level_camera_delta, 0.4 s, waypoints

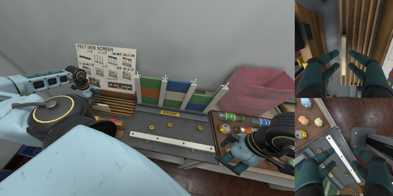R 287 425 68, 0 100 0, -65 0 -76, 42, tips 18 -29 131, 19 29 131, -19 29 131, -19 -29 131. L -343 545 395, 0 100 0, 18 0 98, 22, tips 19 20 131, 19 -19 131, -19 -19 131, -19 20 131. Base. Head 41 52. Camera 663, 0 79 61, 100 0 0

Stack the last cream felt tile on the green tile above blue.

R500500500t500500500i500500500m500500500r500499500 L501538499500500500491t500495499i500505500m500504499r500494500 B500500500
